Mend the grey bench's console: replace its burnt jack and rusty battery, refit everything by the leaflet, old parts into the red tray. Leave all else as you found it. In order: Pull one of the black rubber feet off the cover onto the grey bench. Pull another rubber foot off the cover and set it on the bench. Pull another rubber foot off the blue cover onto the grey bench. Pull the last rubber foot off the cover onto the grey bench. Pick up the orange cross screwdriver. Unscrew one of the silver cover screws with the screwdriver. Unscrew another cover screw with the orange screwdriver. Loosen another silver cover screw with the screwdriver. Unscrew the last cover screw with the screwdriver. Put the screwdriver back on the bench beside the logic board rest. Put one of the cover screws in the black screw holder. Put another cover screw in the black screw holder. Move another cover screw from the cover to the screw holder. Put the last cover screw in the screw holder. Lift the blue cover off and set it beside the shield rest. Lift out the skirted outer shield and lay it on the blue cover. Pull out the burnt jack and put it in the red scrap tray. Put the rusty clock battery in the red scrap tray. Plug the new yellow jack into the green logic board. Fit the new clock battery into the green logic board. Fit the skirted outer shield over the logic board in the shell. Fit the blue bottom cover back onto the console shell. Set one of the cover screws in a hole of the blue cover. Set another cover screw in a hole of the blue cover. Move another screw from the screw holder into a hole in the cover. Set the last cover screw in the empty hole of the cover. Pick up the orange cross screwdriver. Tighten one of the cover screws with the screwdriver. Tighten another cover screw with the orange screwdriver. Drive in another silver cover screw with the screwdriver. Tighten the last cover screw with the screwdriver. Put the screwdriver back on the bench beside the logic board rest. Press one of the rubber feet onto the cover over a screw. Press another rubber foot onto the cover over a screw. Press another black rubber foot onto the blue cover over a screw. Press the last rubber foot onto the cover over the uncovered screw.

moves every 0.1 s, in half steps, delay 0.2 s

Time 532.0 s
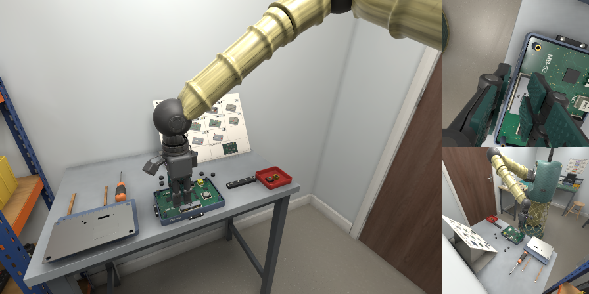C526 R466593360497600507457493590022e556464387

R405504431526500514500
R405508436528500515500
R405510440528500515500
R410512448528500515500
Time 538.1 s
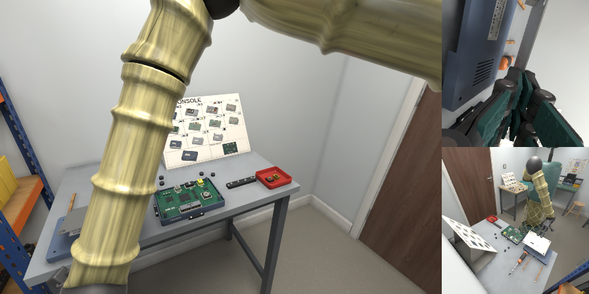C526 R434593345458526587489403524001e496475342

R598498559e541478542
R598498559e542478540
R596498558
R593500556
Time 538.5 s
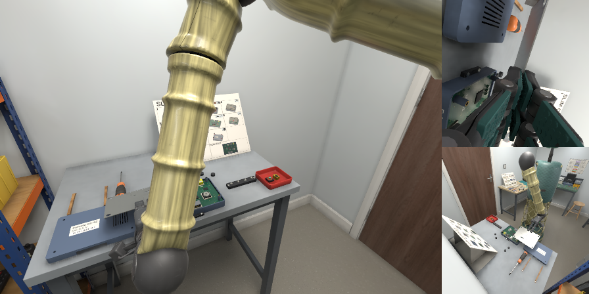C526 R455593357457526587489403523001e505470352

R582500550
R571500542
R556500534
R543502525
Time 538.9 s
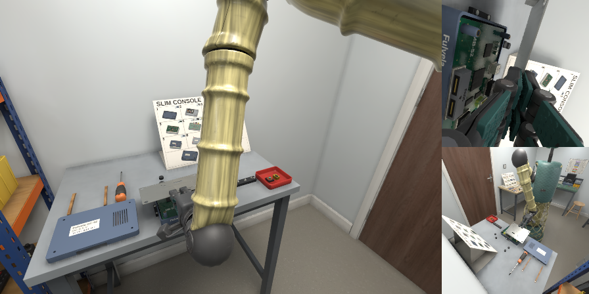C526 R473593369458526587489403523001e515467361

R525502513
hold
hold
hold
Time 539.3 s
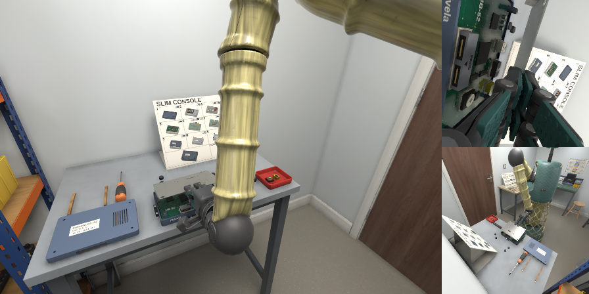C526 R479594372458526587489403523001e518467364

R499508502
R499518502
R500526500
R501526498e483524498
